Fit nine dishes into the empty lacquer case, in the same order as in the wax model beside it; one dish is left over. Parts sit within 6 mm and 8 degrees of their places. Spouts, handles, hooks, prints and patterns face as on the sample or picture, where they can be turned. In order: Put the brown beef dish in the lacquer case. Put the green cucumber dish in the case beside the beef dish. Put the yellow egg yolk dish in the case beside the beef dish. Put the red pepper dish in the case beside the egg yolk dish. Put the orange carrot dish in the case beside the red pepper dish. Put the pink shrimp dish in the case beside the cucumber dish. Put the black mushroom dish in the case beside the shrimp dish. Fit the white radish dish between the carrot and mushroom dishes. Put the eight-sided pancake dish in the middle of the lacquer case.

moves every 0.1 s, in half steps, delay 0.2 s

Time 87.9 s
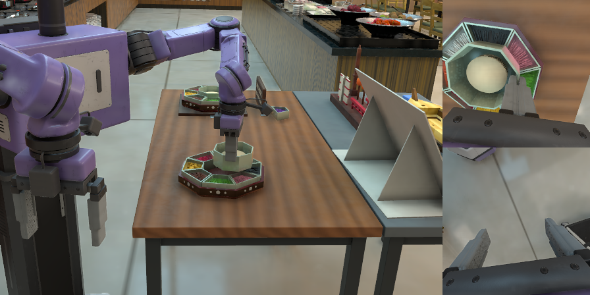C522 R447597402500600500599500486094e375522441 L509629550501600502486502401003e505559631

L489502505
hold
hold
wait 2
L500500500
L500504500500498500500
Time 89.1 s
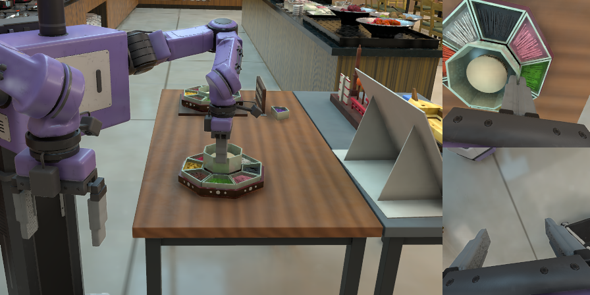C522 R447597402500600500599500486094e375522441 L505632552501600502491502400003e504561634

L500512500
L500510500
L500510500
L500512500
L498512501
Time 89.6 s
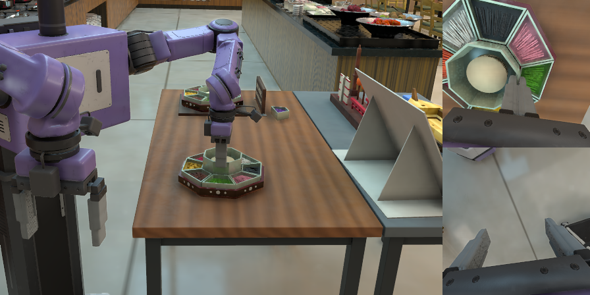C522 R447597402500600500599500486094e375522441 L505635552500600502491502400003e504562633

L498512501
L498512501
L500512500
L500512500
L500512500
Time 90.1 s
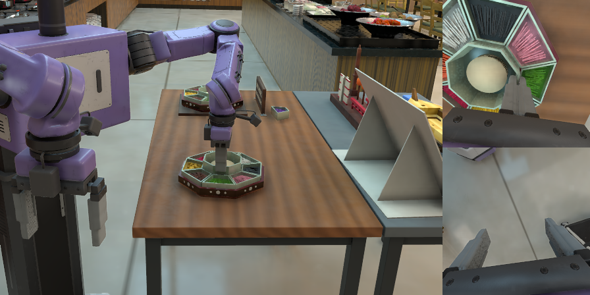C522 R447597402500600500599500486094e375522441 L505638552501600502491502400003e504562633

L498510501
L498506501
hold
hold
L500498500
hold
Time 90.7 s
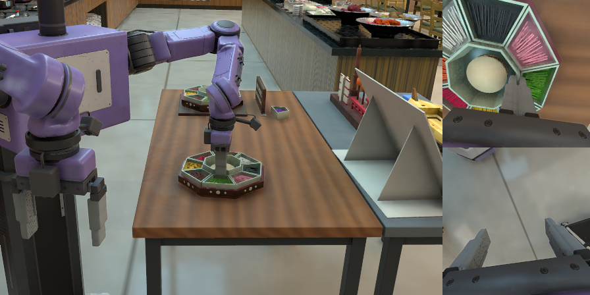C522 R447597402500600500599500486094e375522441 L505641552501600502491502400003e505563632

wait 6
L500498500502500499518
L500500500500500500500
hold
hold
hold
hold
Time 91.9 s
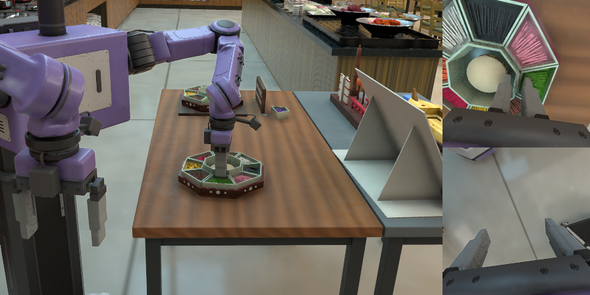C522 R447597402500600500599500486094e375522441 L505641552500600502491502400021e505563632

L498490501
L499478503
L503458510
L509444523
L521442548
L531448574500500500540
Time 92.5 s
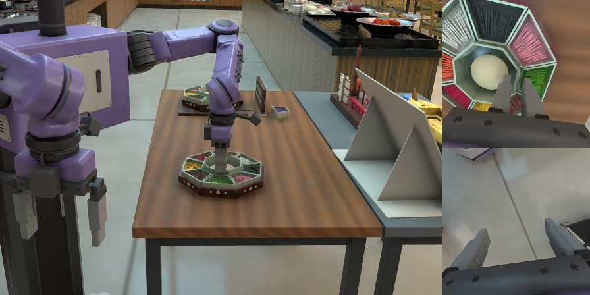C522 R447597402500600500599500486094e375522441 L505636553501600502491502400021e504562633

L540460598500500500540
L543468613500500500540
L543474622500500500533
L542474624
L538474626
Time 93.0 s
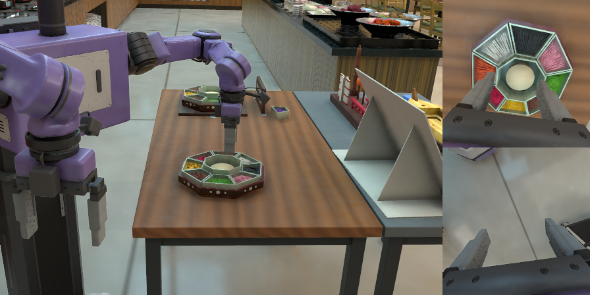C522 R447597402500600500599500486094e375522441 L512626570501600501491501400086e491572649

L535474625
L532474627e416516533
L530474628500500500500e419500530
L526474625e427496524
L522476616
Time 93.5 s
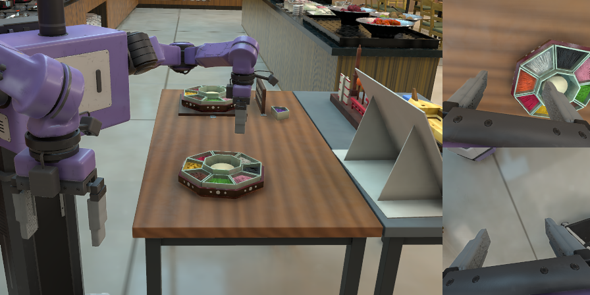C522 R447597402500600500599500486094e375522441 L520621596501600500491500400094e470584659

L516480590
L511486564
L506492535
hold
hold
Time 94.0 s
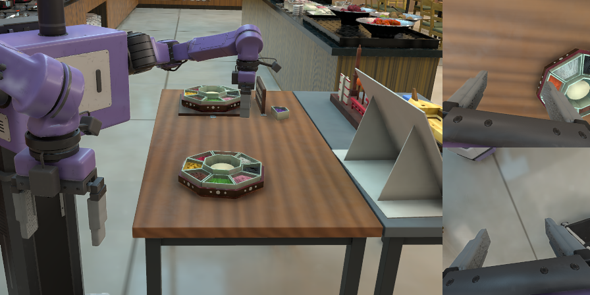C522 R447597402500600500599500486094e375522441 L523617616501600499490499400094e458583663

L501500502
hold
hold
hold
hold
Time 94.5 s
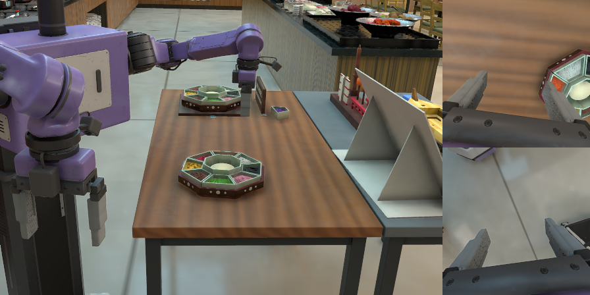C522 R447597402500600500599500486094e375522441 L524616617500600500491500400094e457583664

hold
hold
hold
hold
hold
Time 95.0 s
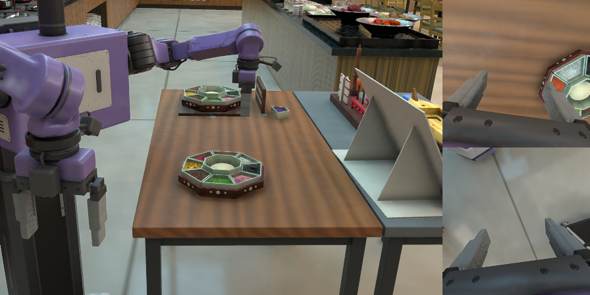C522 R447597402500600500599500486094e375522441 L524616617501600500491500400094e457583664

done
